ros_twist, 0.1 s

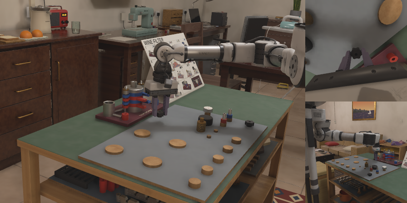R 751 -23 51, 0 0 -100, 40 92 0, 32. Base. Camera -31 969 497, 61 -73 -31, -76 -65 6

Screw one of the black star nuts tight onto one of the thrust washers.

twist: {linear: {x: 0.177, y: 0.039, z: 0.148}, angular: {x: 0.00, y: 0.00, z: 0.77}}
gripper: {position: 0.000}
cmd_vel: {linear: {x: 0.000, y: 0.000}, angular: {z: 0.00}}
